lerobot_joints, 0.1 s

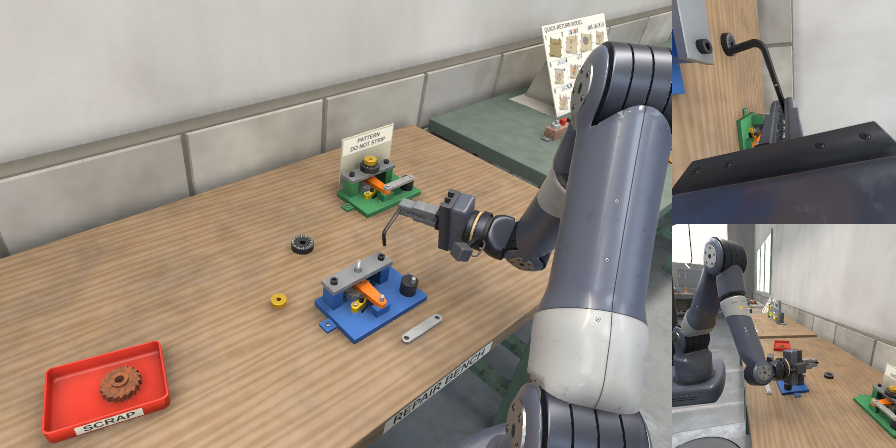R joints 49 45 107 -75 -77 104, 508 -201 143, 93 36 -7, -2 24 97, 5. Torso joints 484. Base. Camera 14 365 641, 63 -51 -59, -60 -80 5
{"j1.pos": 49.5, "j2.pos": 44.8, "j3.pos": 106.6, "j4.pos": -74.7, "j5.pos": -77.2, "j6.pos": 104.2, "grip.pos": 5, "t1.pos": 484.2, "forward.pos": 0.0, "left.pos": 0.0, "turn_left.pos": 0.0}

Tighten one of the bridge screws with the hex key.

{"j1.pos": 49.6, "j2.pos": 50.0, "j3.pos": 102.0, "j4.pos": -77.5, "j5.pos": -83.2, "j6.pos": 108.7, "grip.pos": 0, "t1.pos": 484.2, "forward.pos": 0.0, "left.pos": -0.1, "turn_left.pos": 0.0}
